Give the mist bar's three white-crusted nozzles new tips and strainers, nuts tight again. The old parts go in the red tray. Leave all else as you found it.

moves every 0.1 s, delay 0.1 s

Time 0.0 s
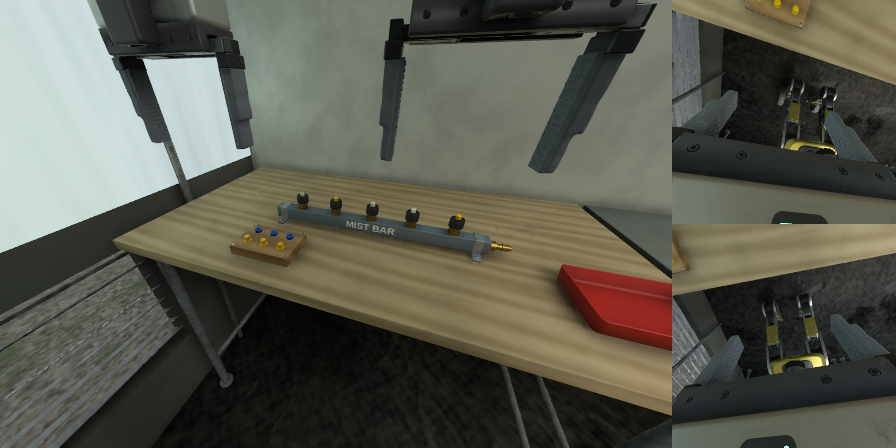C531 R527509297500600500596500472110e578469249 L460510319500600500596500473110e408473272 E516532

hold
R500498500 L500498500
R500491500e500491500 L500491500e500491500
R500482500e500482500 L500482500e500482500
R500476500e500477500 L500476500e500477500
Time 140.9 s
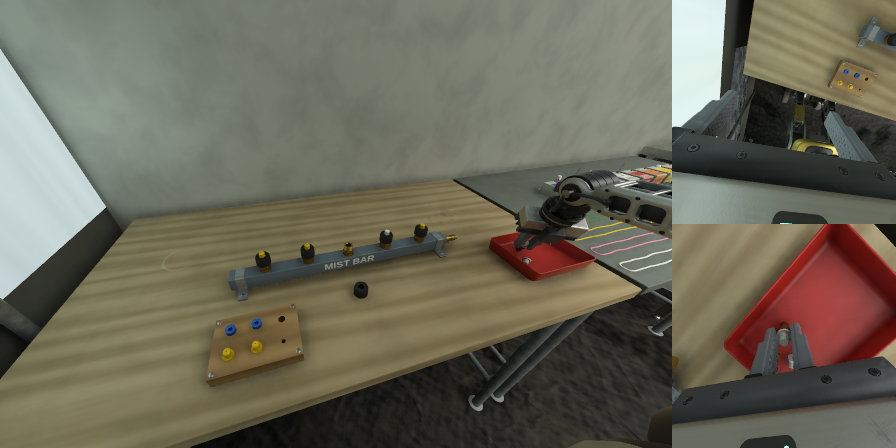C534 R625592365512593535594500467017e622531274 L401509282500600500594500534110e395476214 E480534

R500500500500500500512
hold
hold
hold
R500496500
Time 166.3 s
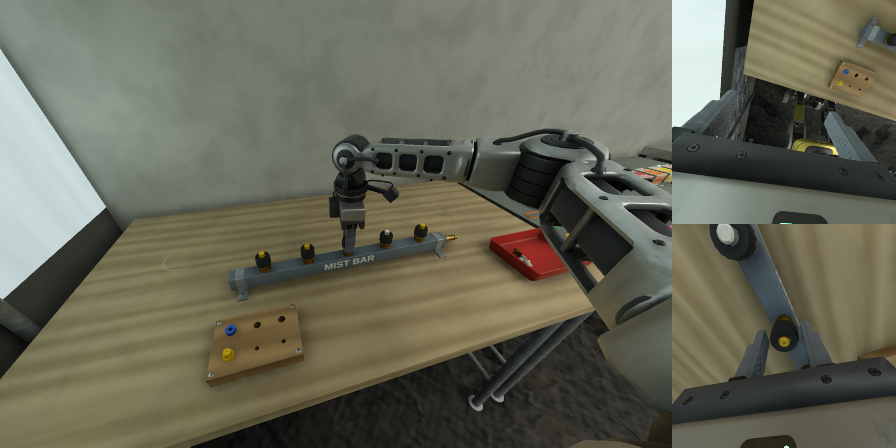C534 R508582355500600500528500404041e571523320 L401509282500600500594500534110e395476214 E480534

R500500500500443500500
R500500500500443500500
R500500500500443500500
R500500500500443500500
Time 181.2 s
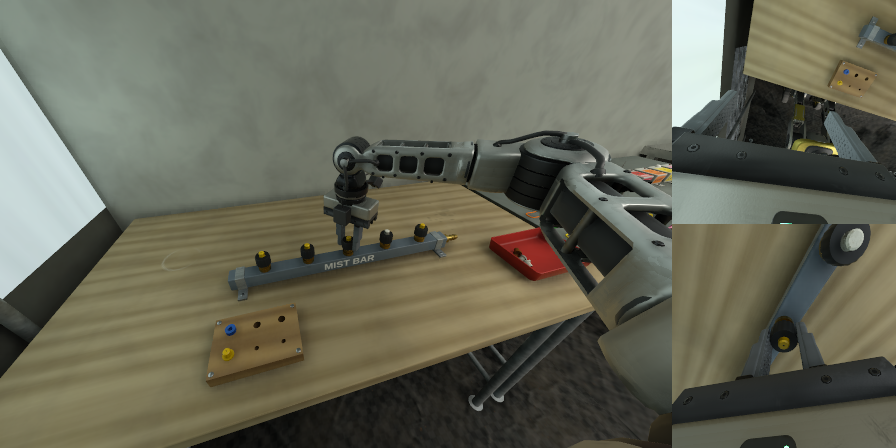C534 R508583355500600500571501430030e572524320 L401508282500600500594500534110e395476214 E480534

R500500500499557500500
R500500500499557500500
R500500500500558500500e497496501
R500500500500558500500
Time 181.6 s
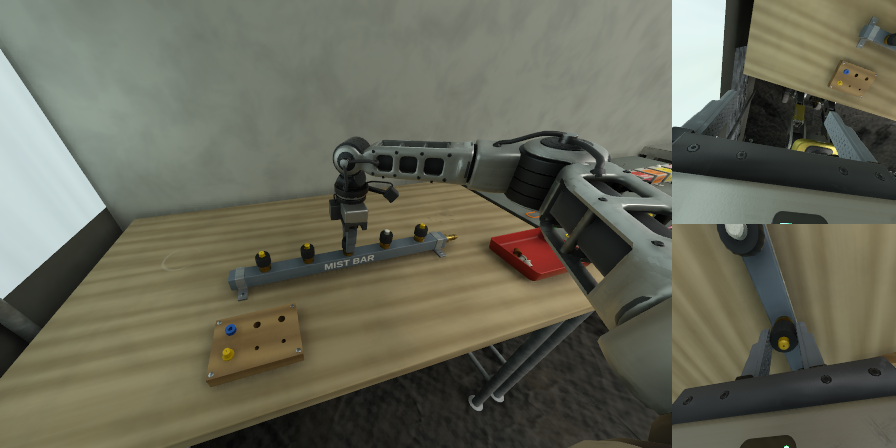C534 R508583355500600500495500400030e572523320 L401508282500600500594500534110e395476214 E480534

R500500500500557500500
R500500500500557500500
R500500501500558500500
R500500501500558500500e499497500
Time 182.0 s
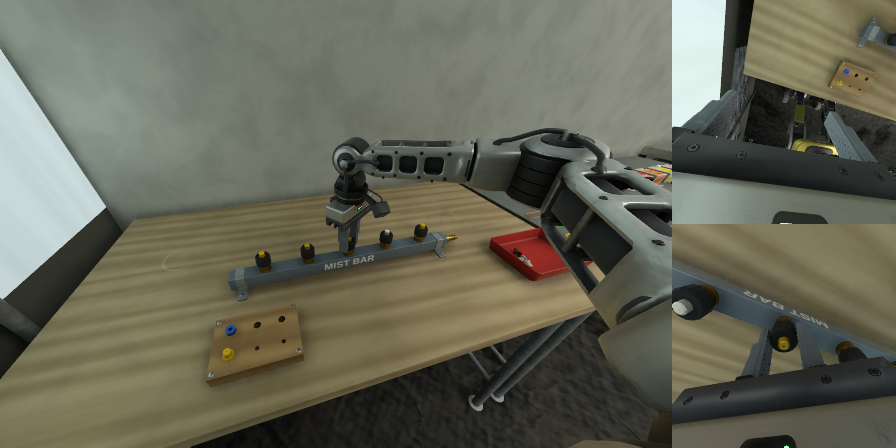C534 R508584355500600500423500436030e571523320 L401509282500600500594500534110e395476214 E480534

R500500501500558500500
R500500501500557500500
R500500501500557501500e499496500
R500500501500558501500
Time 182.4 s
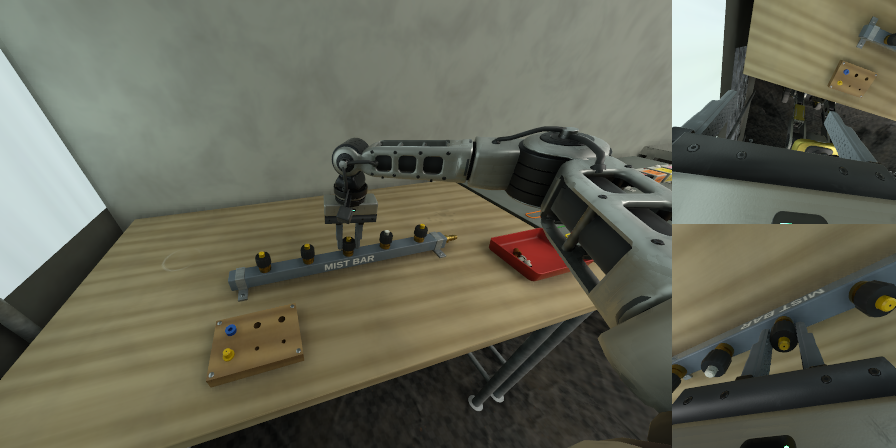C534 R508584355500600500401500515030e571521320 L401509282500600500594500534110e395476214 E480534

R500500501500558500500
R500500501500558500500
R500500501500557501500
R500500501500557501500
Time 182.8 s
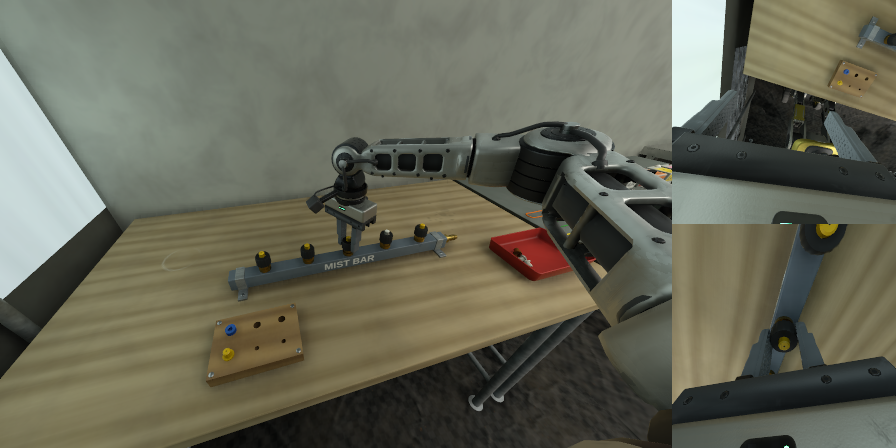C534 R508584355500600500445500584030e571521320 L401508282500600500594500534110e395476214 E480534

R500500501500558500500e500495499
R500500500500554500500
R500500500500534500500
R500500500500513500500
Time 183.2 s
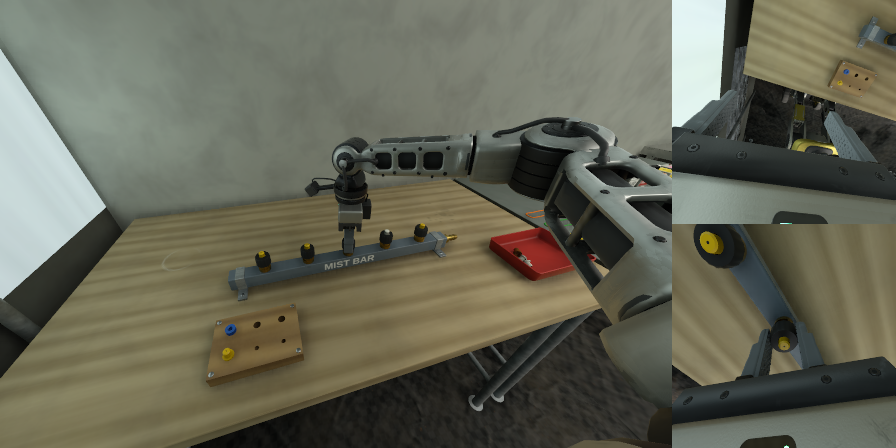C534 R508584355500600500520500598030e571519320 L401508282500600500594500534110e395476214 E480534

hold
hold
R500500500500498500510
R500500500500494500500
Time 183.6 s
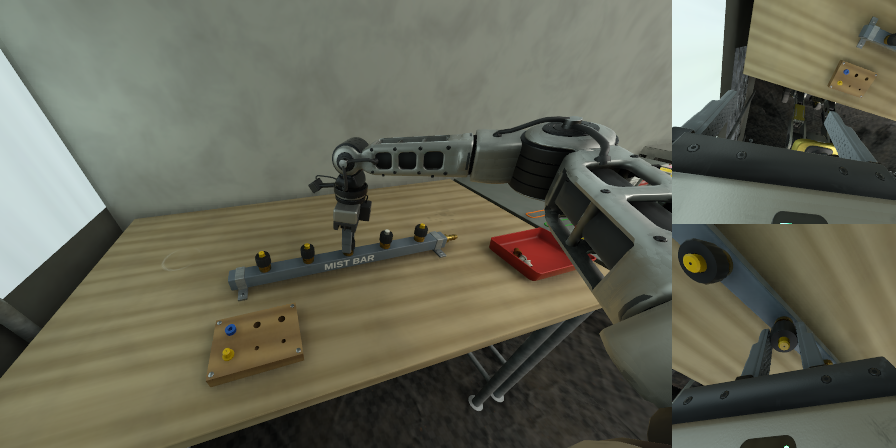C534 R508584355500600500524500597031e571519320 L401508282500600500594500534110e395476214 E480534

R500500500500478500500
R500500500500461500500
R500500500500451500500
R500500500500448500500
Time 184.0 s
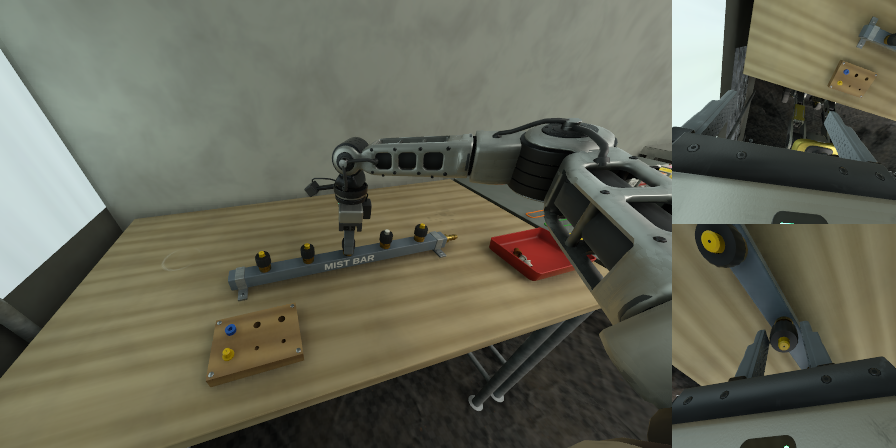C534 R508584355500600500485500599040e571520320 L401508282500600500594500534110e395476214 E480534

R501500500500447500500
R500500500500447500500e500500500
R500501500500447500500
R500500500501447500500
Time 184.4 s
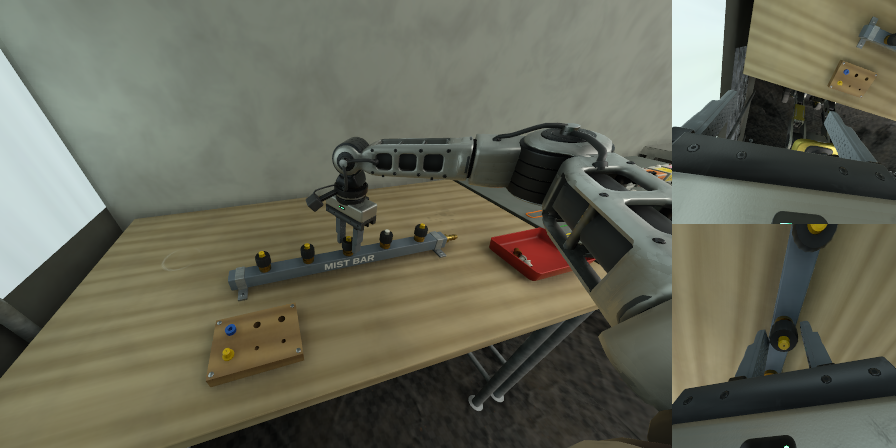C534 R508584355500600500420500560040e571521320 L401508282500600500594500534110e395476214 E480534

R500500500500447500500
R500500500500447500500
R500500500500447500500
R500500500500447500500e502499499
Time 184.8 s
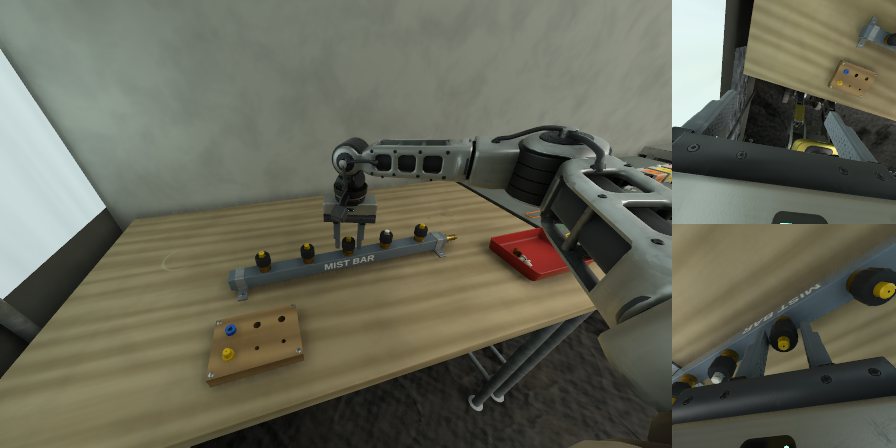C534 R508584355500600500401500487040e571522320 L401508282500600500594500534110e395476214 E480534

R500500500500447500500
R500500500500447500500
R500500500500447500500
R500500500500447500500
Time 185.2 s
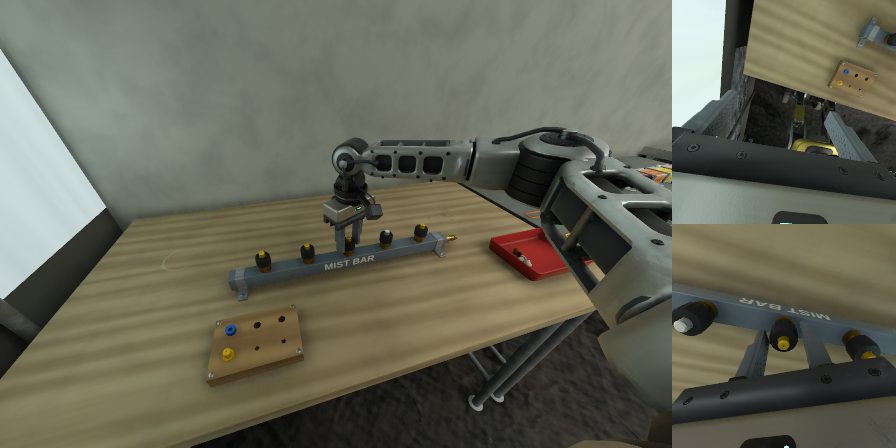C534 R508584355500600500438500422040e571523320 L401509282500600500594500534110e395476214 E480534

R500500500500447500500
R500500500500450500500
R500500500500468500500
R500500500500491500481
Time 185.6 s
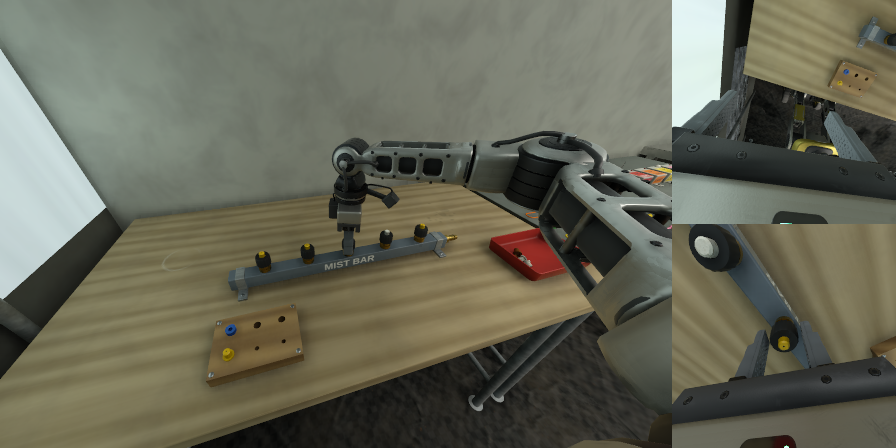C534 R508584355500600500506500400040e571524320 L401509282500600500594500534110e395476214 E480534

R500500500500519500500e499496500
R500500500500540500500
R500500500500550500500
R500500500500552500500
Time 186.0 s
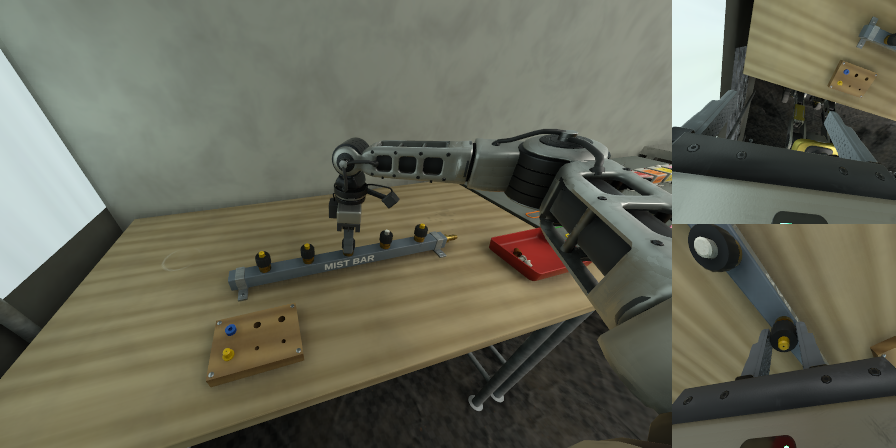C534 R508584355500600500472500404030e571523320 L401509282500600500594500534110e395476214 E480534

R500500500500552500500
R500500500500552500500
R500500500500552500500e499496500
R500500500500552500500
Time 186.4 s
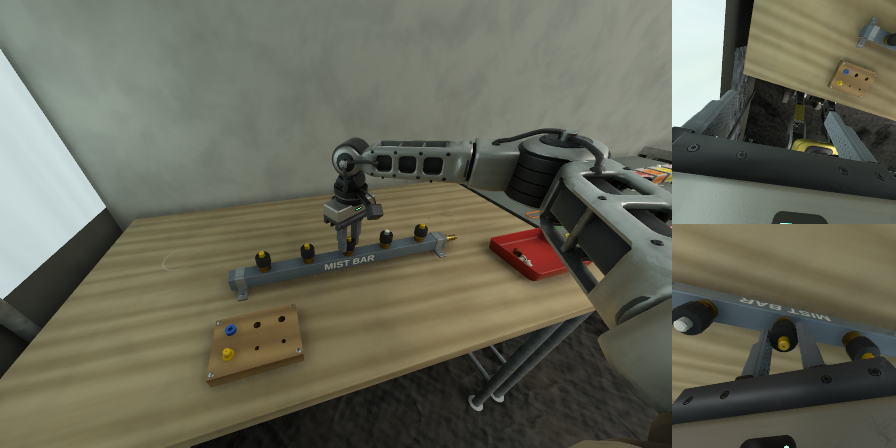C534 R508584355500600500414500450030e571522320 L401508282500600500594500534110e395476214 E480534

R500501500500552500500
R500501500500550500500
R500500500500544500500
R500500500500538500500
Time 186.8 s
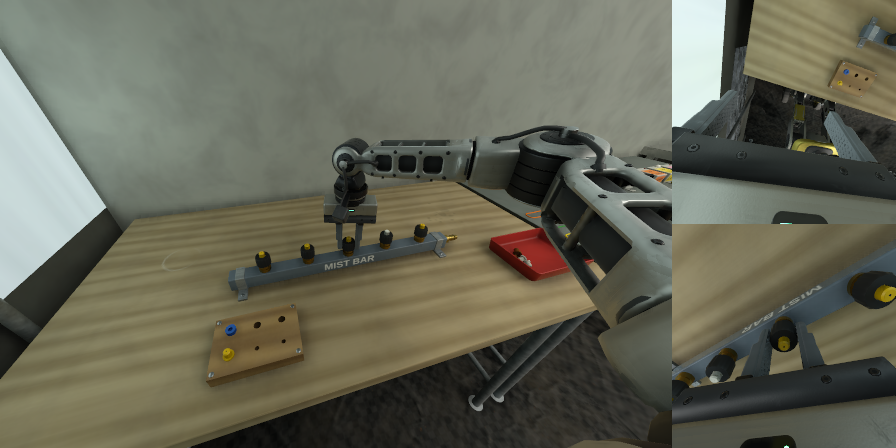C534 R508584355500600500402500520030e571522320 L401509282500600500594500534110e395476214 E480534

R500500500500536500500
R500500500500533500500
R500500501500522500500
Re499497500
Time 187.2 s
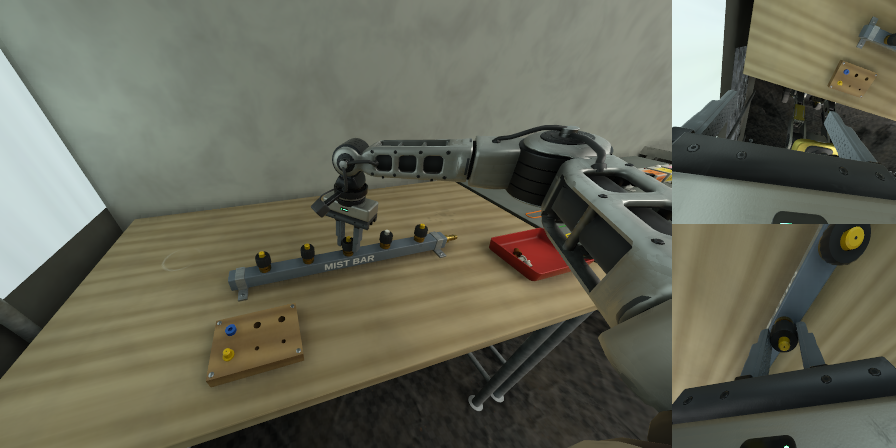C534 R508584355500600500422500562031e571522320 L401509282500600500594500534110e395476214 E480534

R500500500500503500500
hold
hold
R500500500500520500500
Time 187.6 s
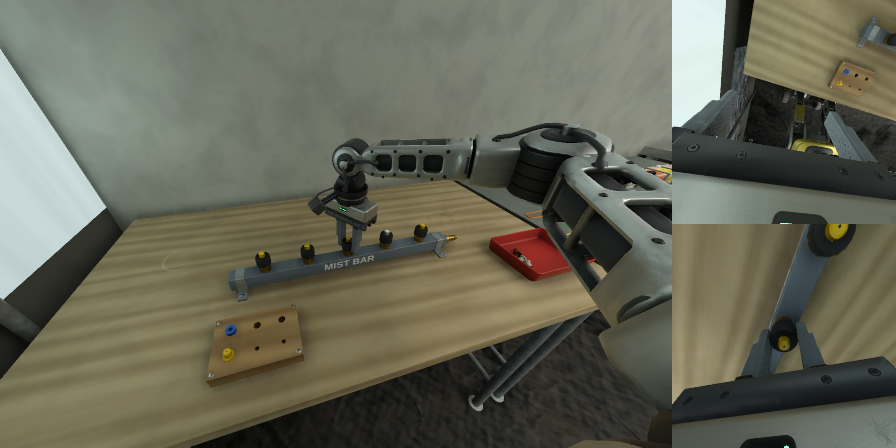C534 R508584355500600500424500565031e571521320 L401509282500600500594500534110e395476214 E480534

R500500500500536500500
R500500500500529500500
hold
hold
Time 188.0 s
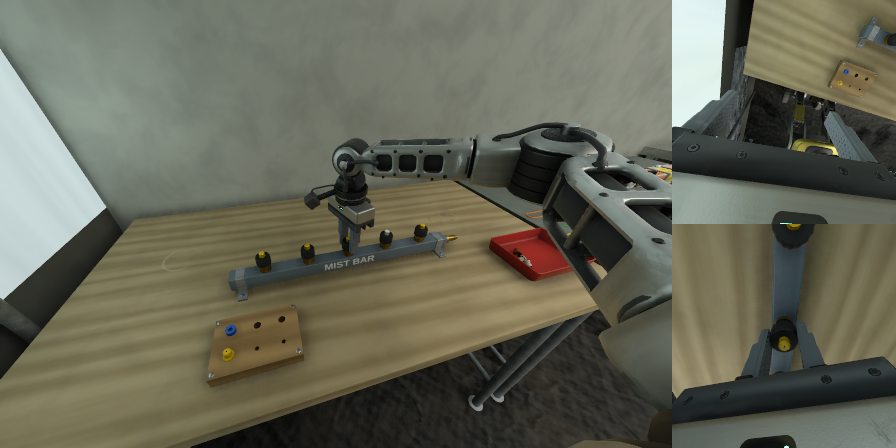C534 R508584355500600500450500586030e571521320 L401509282500600500594500534110e395476214 E480534

hold
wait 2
R501501501
hold
hold
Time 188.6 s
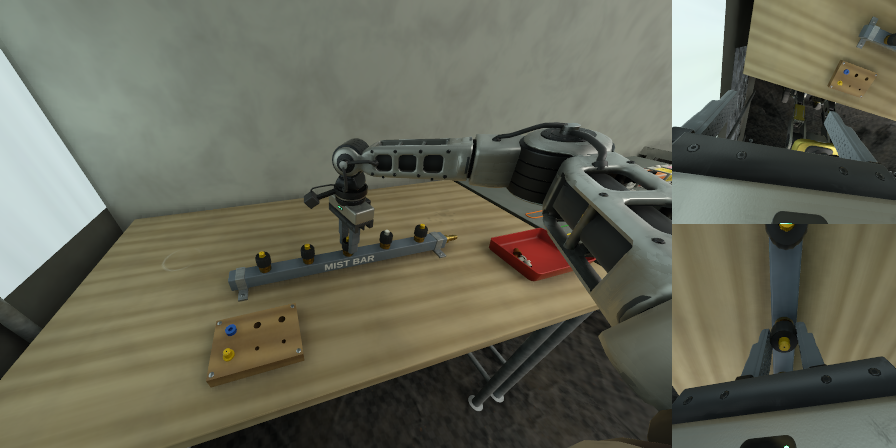C534 R508584355500600500451500587030e571521320 L401509282500600500594500534110e395476214 E480534

R501501501500521500500
R501501501500537500500
R501501501500530500500
hold
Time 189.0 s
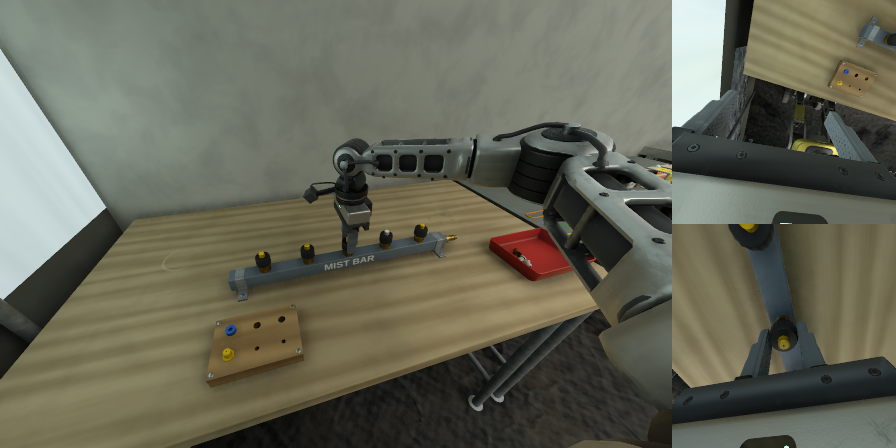C534 R508584355500600500482500598031e571521320 L401509282500600500594500534110e394476214 E480534

hold
hold
R499500501500520500500e498496500
R499500501500537500500
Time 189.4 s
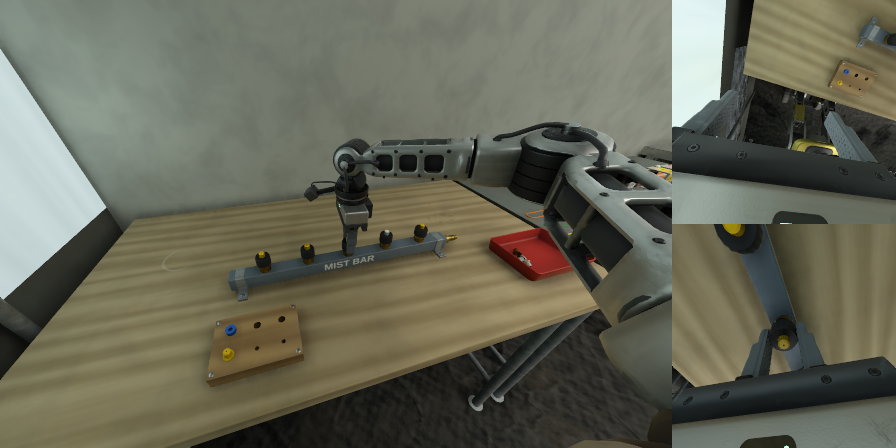C534 R509584355500600500494500600031e571520320 L401509282500600500594500534110e394476214 E480534

R498500501500529500500
hold
hold
hold
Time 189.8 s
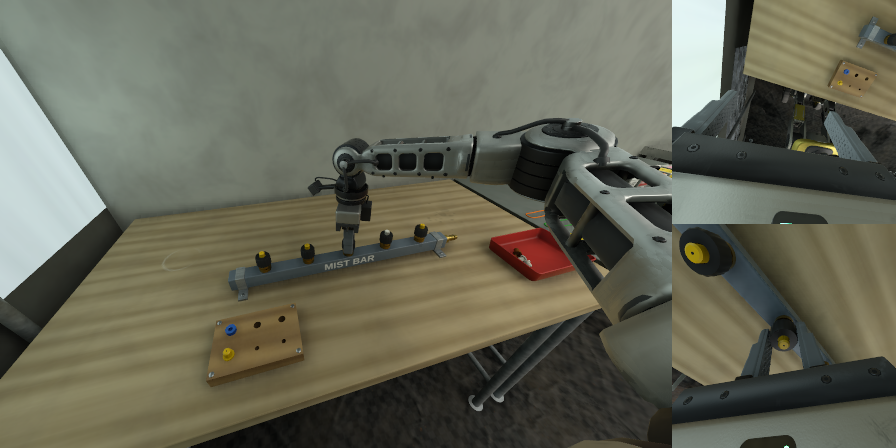C534 R508584355500600500518500598031e571520320 L401509282500600500594500534110e395476214 E480534

R500500500500500500500
hold
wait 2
R500500500500500500517
hold
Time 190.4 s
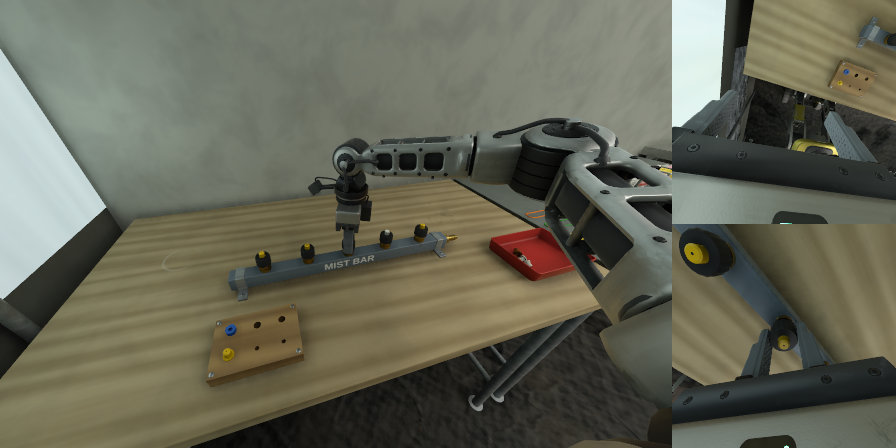C534 R509584355500600500518500598031e571519320 L401509282500600500594500534110e395476214 E480534

hold
hold
R500497500500501500500
R500489501500503501500
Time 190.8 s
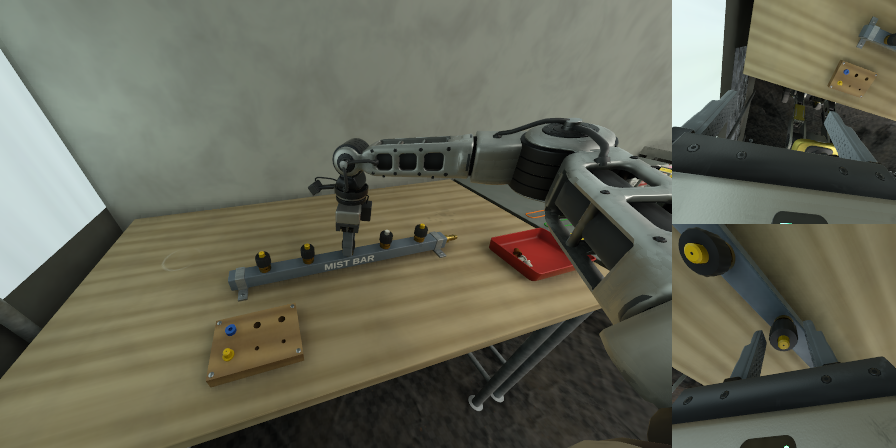C534 R509584355500600500519500598048e571519320 L401509282500600500594500534110e395476214 E480534

R499481501500504501500
R500475501500504500500
R504474501500504500500
R514478503500506500500
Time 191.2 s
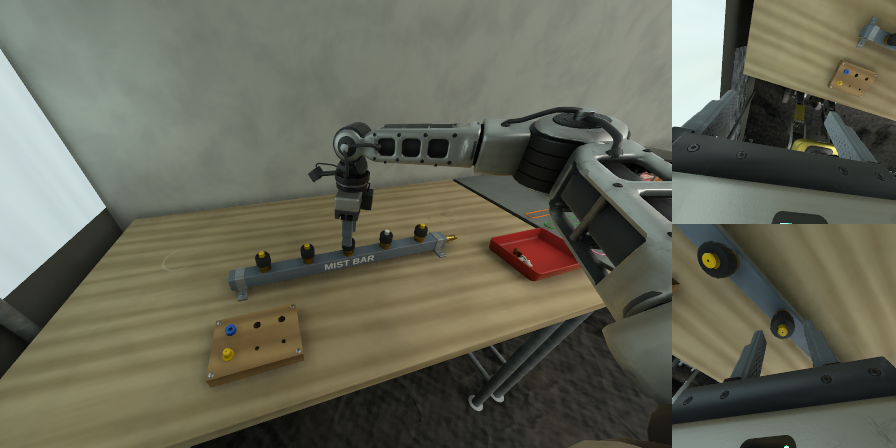C534 R509574355500600500525500597048e572516319 L401509282500600500594500534110e395476214 E480534

R525486507500507500500
R535495510500507500500
R541502512500506499500
R540505511500506499500
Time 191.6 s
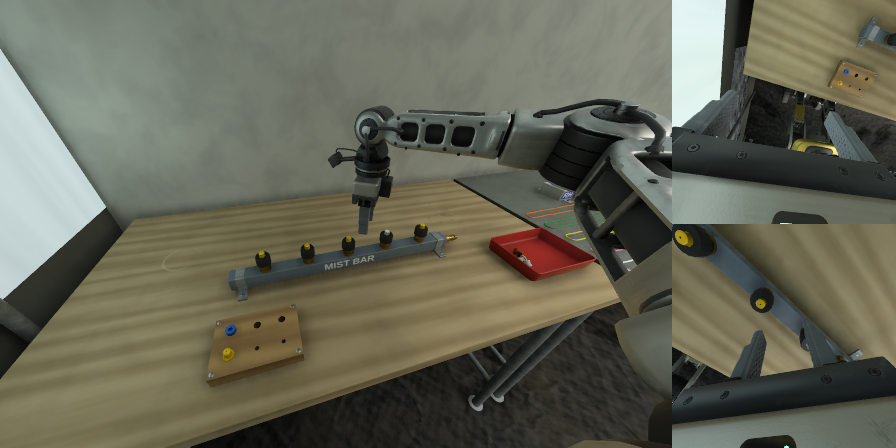C534 R523571359500600500534500594048e581515316 L401509282500600500594500534110e395476214 E480534

R533506509500505500500
R521509506500504500500
R510510503500503500500
hold
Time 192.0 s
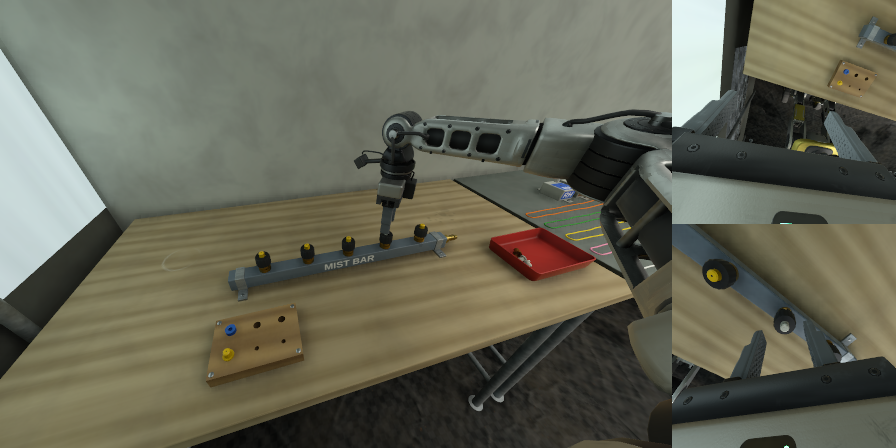C534 R532574362500600500540500592048e586518314 L401509282500600500594500534110e395476214 E480534

hold
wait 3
R499500500
hold
R499500500
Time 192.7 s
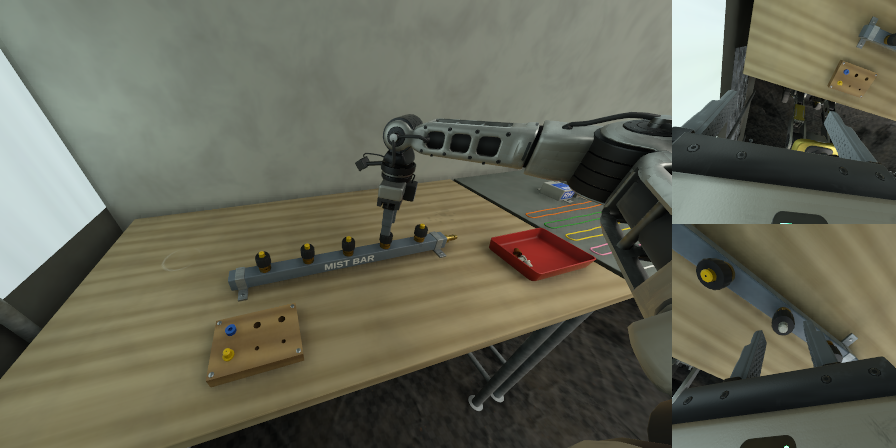C534 R532575362500600500540500592048e586518314 L401509282500600500594500534110e395476214 E480534

hold
hold
R500509500
R501518500
R501521499
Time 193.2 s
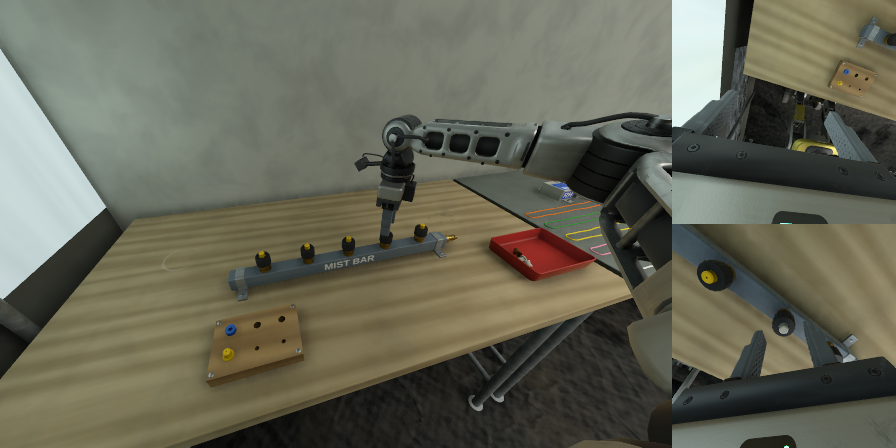C534 R532577362500600500540500592048e586519314 L401509282500600500594500534110e395476214 E480534

R500518499
R500512500
R500506501
hold
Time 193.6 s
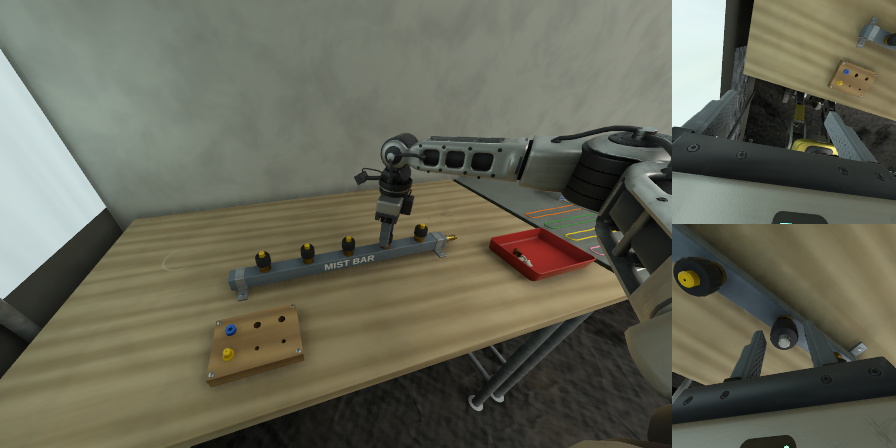C534 R532584361500600500540500592048e586521314 L401509282500600500594500534110e395476214 E480534

R500500500
R500500500500500500473
hold
R500500500
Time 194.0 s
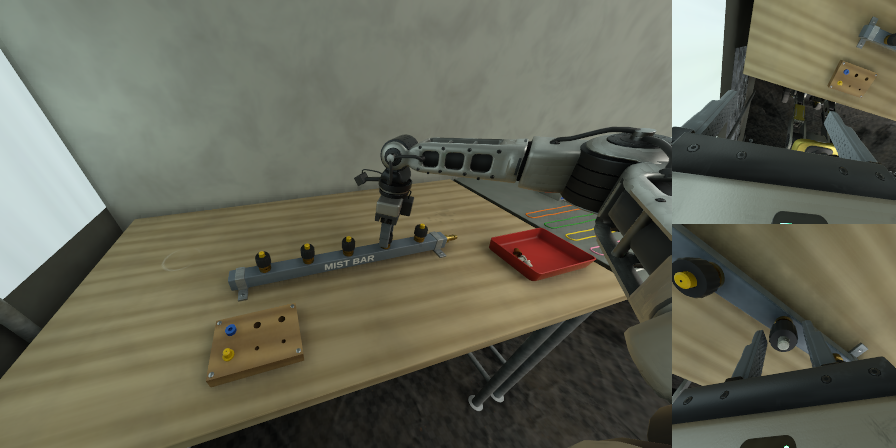C534 R532584361500600500540500592031e586521314 L401509282500600500594500534110e395476214 E480534

hold
hold
hold
R500500500500477500500e499496500
R500500500500453500500
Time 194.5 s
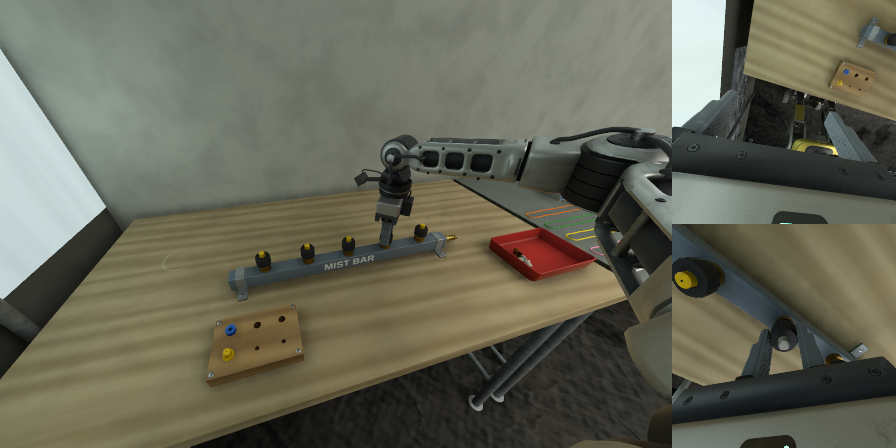C534 R532584361500600500529500596030e586521314 L401509282500600500594500534110e395476214 E480534

R500500500500443500500
R500500500500443500500
R500500500501443500500
R500500500500443500500
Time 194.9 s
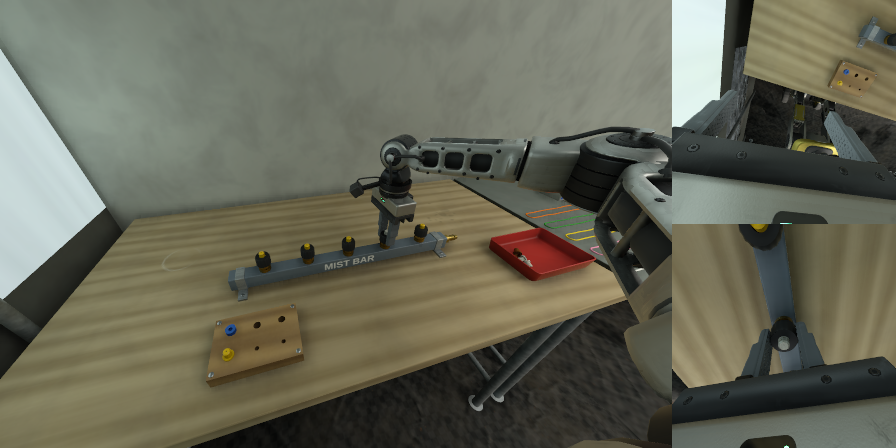C534 R532584361500600500449500586030e586522314 L401509282500600500594500534110e395476214 E480534

R500500500500442500500
R500500500500442500500
R500500500500443500500e501499499
R500500500500443500500
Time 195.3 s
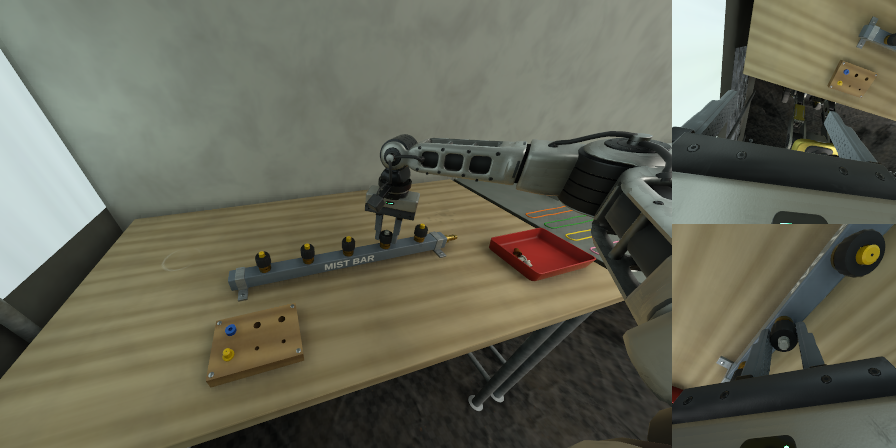C534 R532584361500600500402500520030e586522314 L401509282500600500594500534110e395476214 E480534

R500500500500442501500
R500500500500442501500
R500500500500443500500
R500500500500443500500e500499500
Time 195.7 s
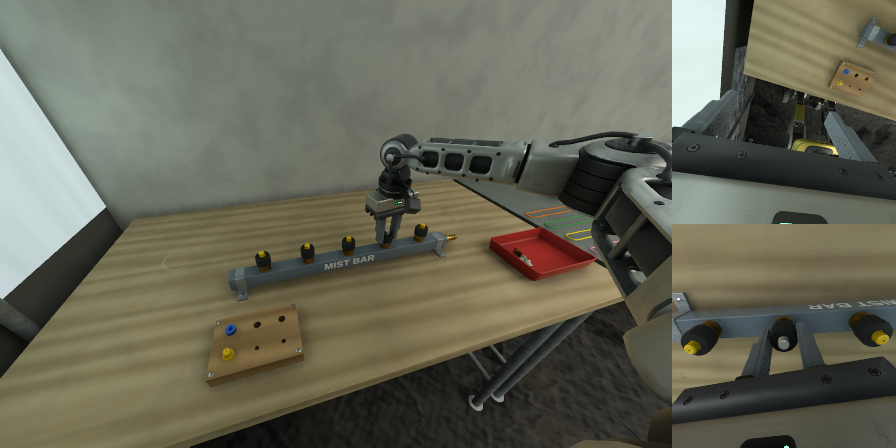C534 R532584361500600500420500440030e586523314 L401508282500600500594500534110e395476214 E480534

R500500500500442500500
R500500500500442500500
R500500500500443500500
R501500500500443500500
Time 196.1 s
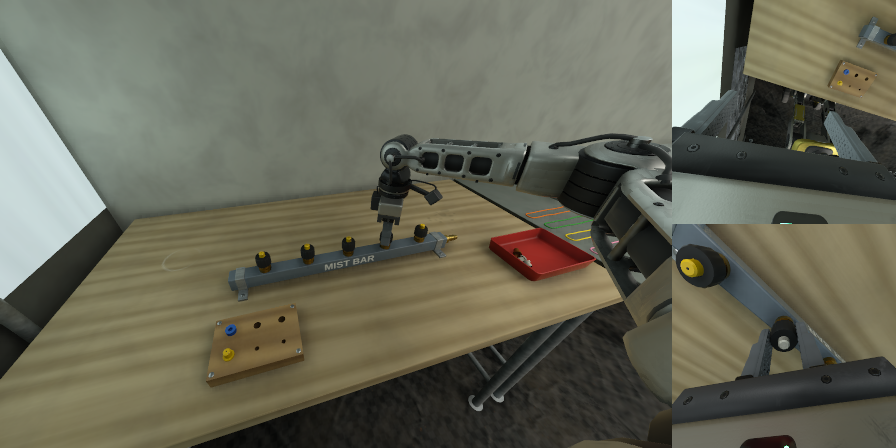C534 R532584361500600500490500400030e587524314 L401509282500600500594500534110e395476214 E480534

R501500500500442500500
R501500500500442500500e500499500
R500500500500443500500
R500500500500443500500
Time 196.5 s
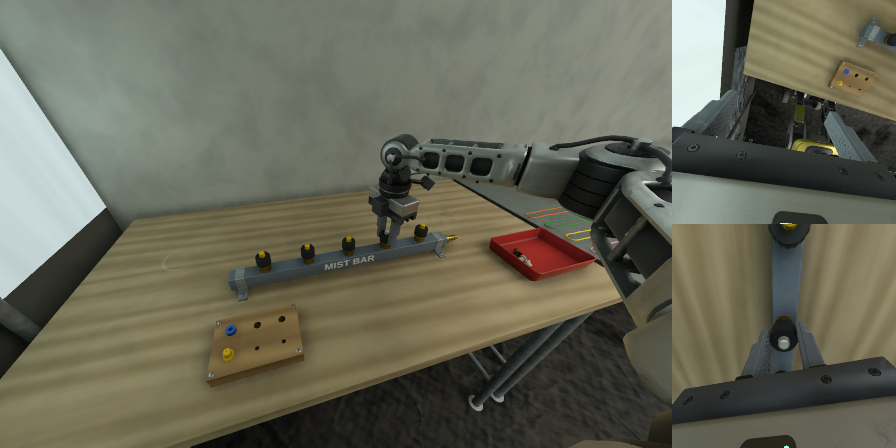C534 R532583361500600500568500426030e587524314 L401509282500600500594500534110e395476214 E480534

R500500500500443500500
R501500500500442500500
R501500500500442500500e500499500
R500500500500443500500
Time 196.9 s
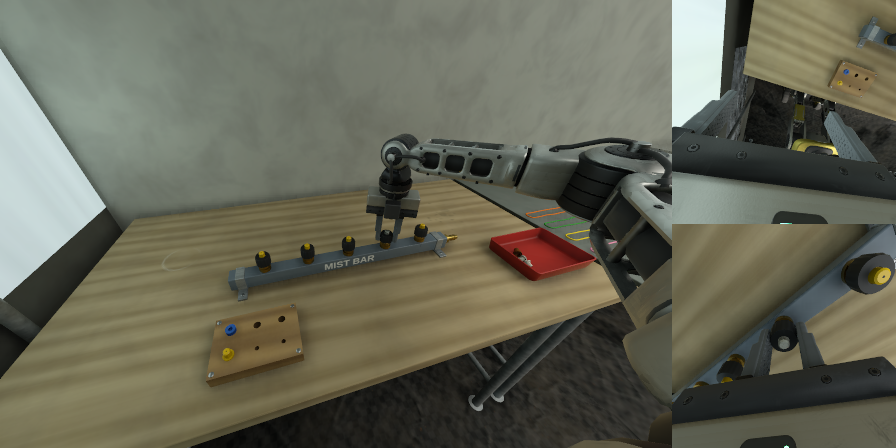C534 R532583361500600500600500501030e587524314 L401508282500600500594500534110e395476214 E480534

R500500500500443500500
R500500500500446500500
R500500500500465500500
hold
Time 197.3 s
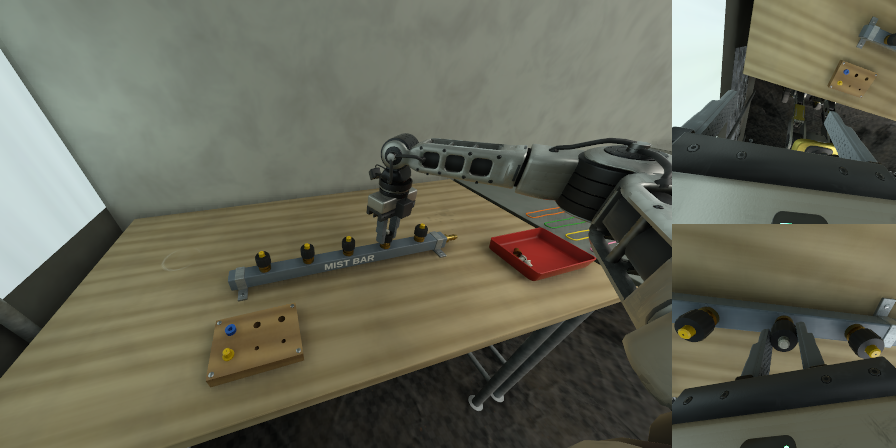C534 R532583361500600500575500566030e587525314 L401508282500600500594500534110e395476214 E480534

hold
hold
R500500500500502500510
R500500500500506500500
R500500500500524500500
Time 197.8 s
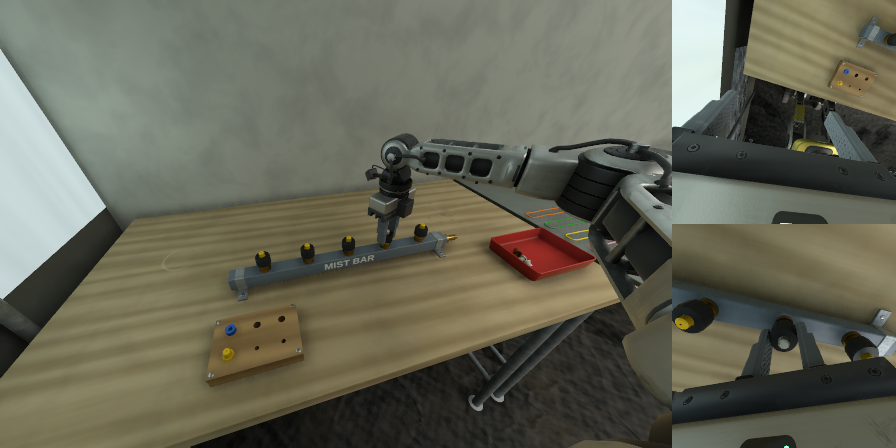C534 R532583361500600500576500565041e587525314 L401508282500600500594500534110e395476214 E480534

R500500500500542500500e501496499
R500500500500553500500
R500499500500556500500
R500500500500557500500
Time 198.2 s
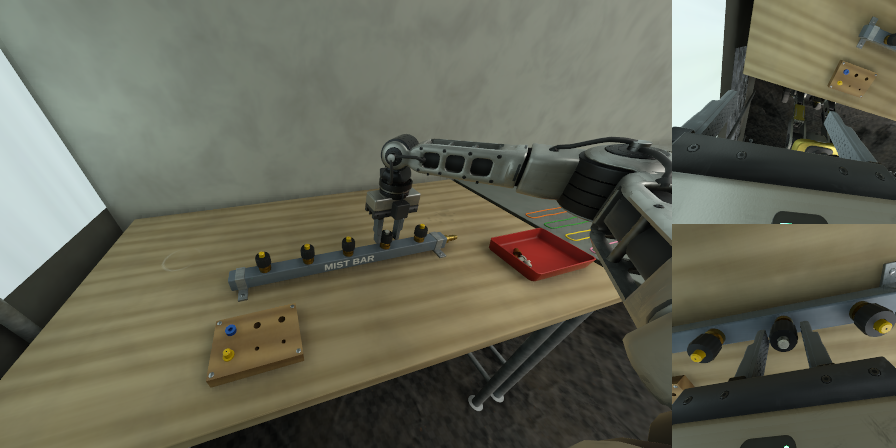C534 R532584361500600500600500510040e587524314 L401509282500600500594500534110e395476214 E480534

R500500500500558500500
R500500500500558500500
R500500500500557500500e498496501
R500500500500557500500
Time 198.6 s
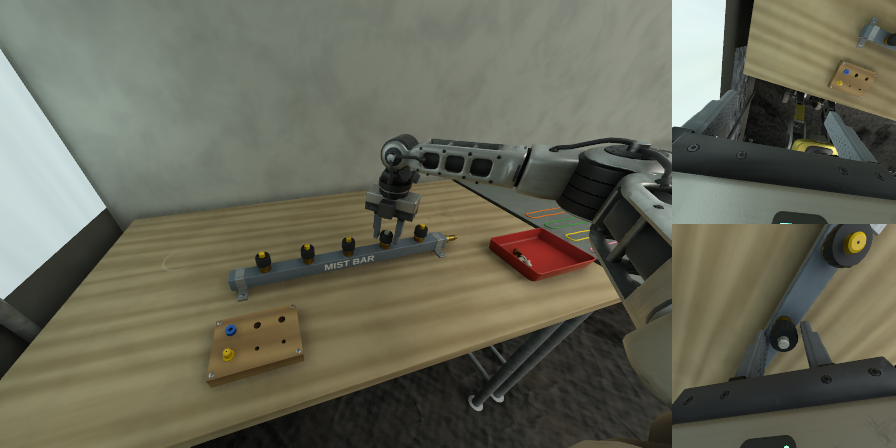C534 R532584361500600500574500432040e587524314 L401509282500600500594500534110e395476214 E480534

R500499500500557500500
R500500500500558500500
R500500500500558500500
R500500500500557500500
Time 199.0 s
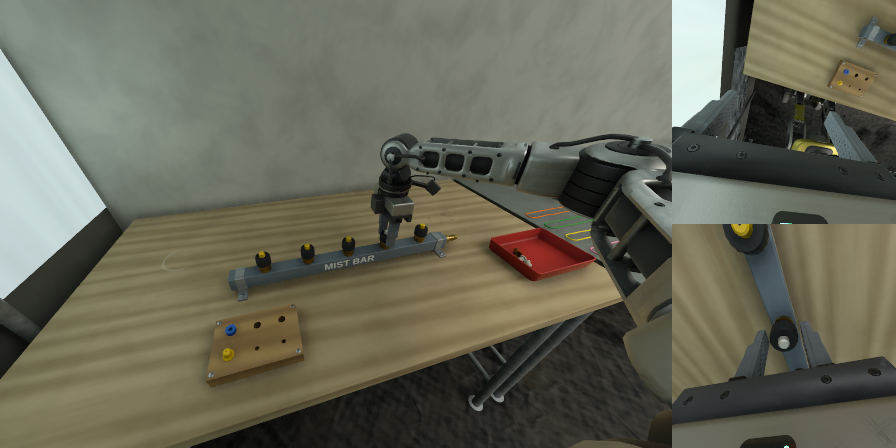C534 R532583361500600500499500400040e587524314 L401509282500600500594500534110e395476214 E480534

R500500500500557500500e499495500
R500500500500557500500
R500500500500557500500
R500501500500558500500
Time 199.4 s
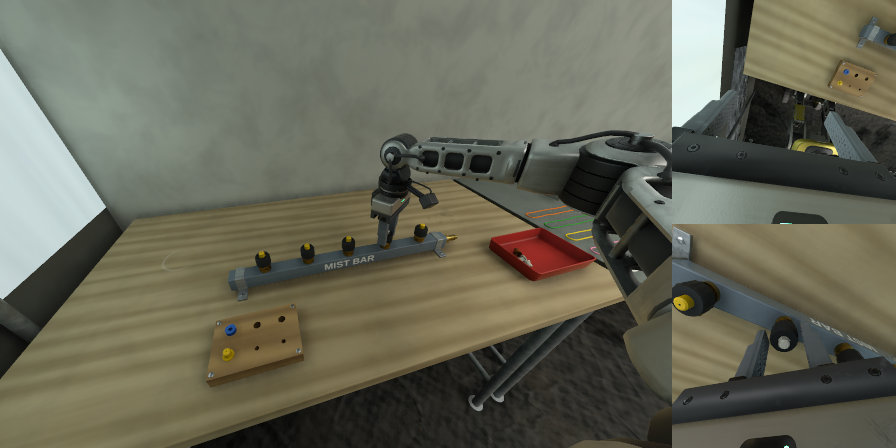C534 R532583361500600500426500433040e586522314 L401509282500600500594500534110e395476214 E480534

R501500500500558500500
R500500500500557500500
R500500500500557500500
R500500500500557500500e499495500
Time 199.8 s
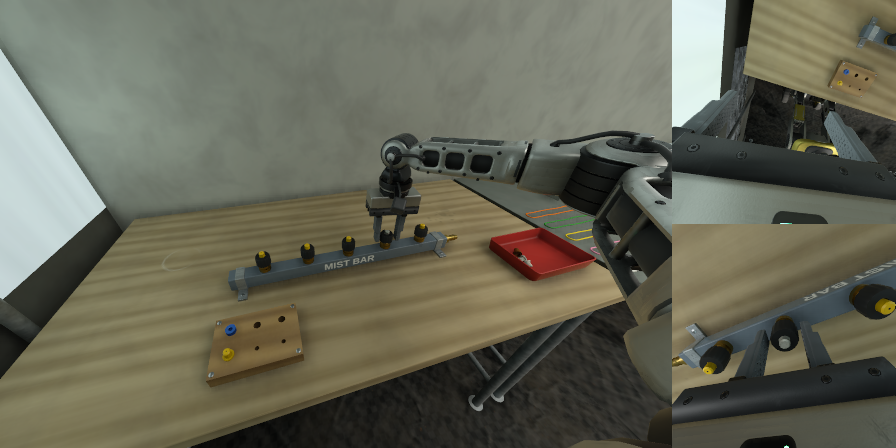C534 R532583361500600500401500511040e587523314 L401509282500600500594500534110e395476214 E480534

R500500500500558500500
R500500500500558500500
R500500500500557500500
R500500500500557500500
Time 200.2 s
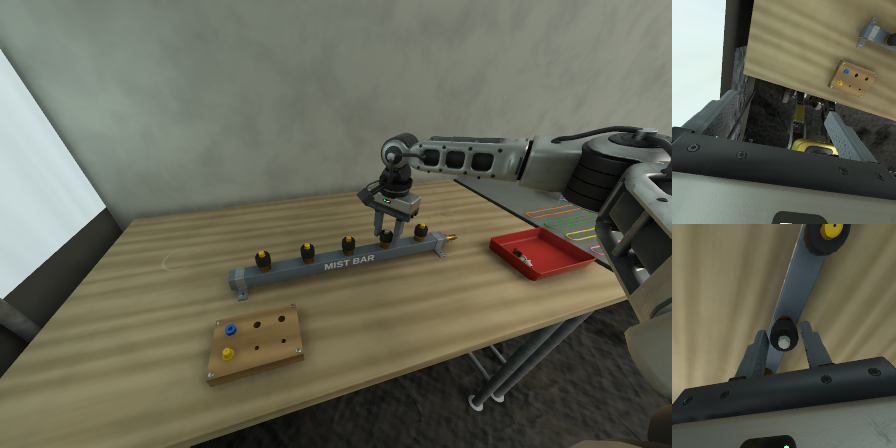C534 R532583361500600500442500581040e587521314 L401508282500600500594500534110e395476214 E480534

R500500500500557500500
R500500500500557500500
R500500500500554500500e499495500
R500500500500535500500
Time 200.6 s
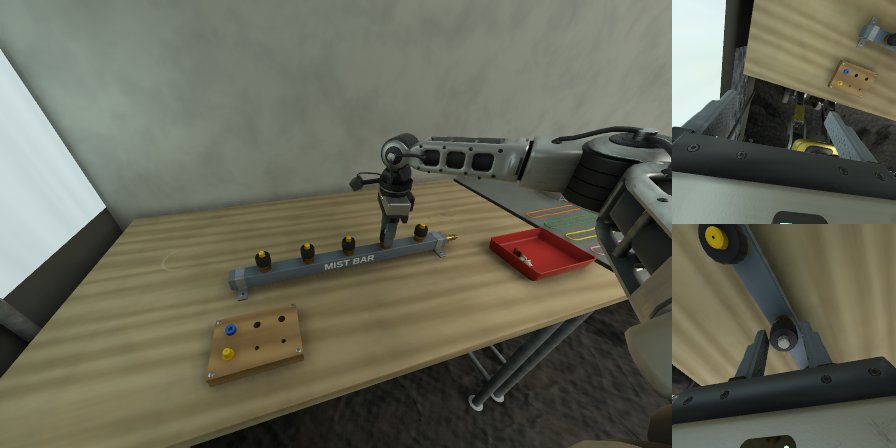C534 R532583361500600500520500598040e587520314 L401508282500600500594500534110e395476214 E480534

R500499500500509500480
R500500500500479500500
R500500500500456500500
R500500500500445500500
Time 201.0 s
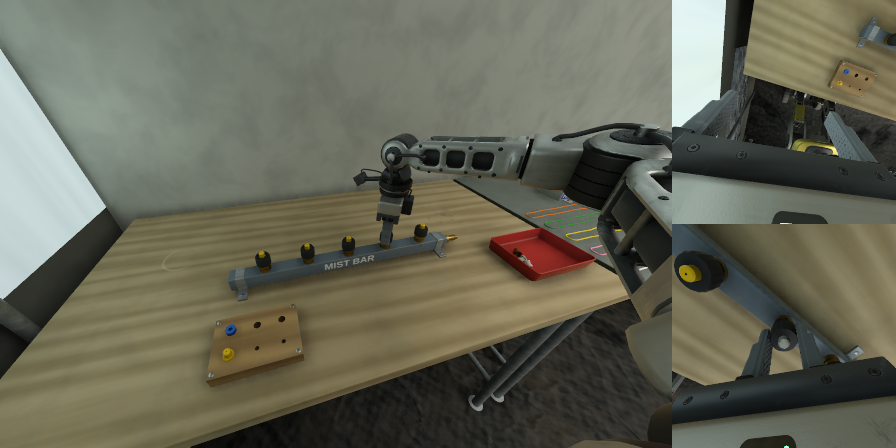C534 R532583361500600500519500598030e586521314 L401509282500600500594500534110e395476214 E480534

R500500500500442500500
R500500500500442500500
R500500500500443500500e500500500
R500500500500443500500
